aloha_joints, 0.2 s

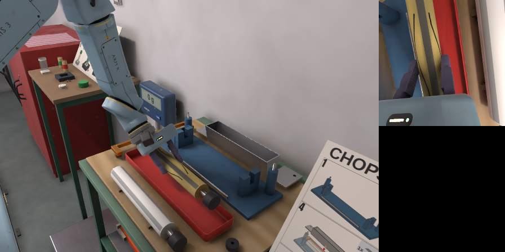R joints -17 49 0 118 -89 52 -11, 523 9 82, 20 -64 -74, -97 0 -26, 39. Torso joints 579. Base. Camera 213 -495 533, 53 69 -49, 79 -61 1
[-0.296, 0.847, 0.008, 2.051, -1.550, 0.900, -0.192, 0.54, 0.579, 0.000, 0.000, 0.000]

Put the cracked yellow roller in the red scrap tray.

[-0.304, 0.875, 0.008, 2.057, -1.557, 0.897, -0.165, 0.41, 0.579, 0.000, 0.000, 0.000]
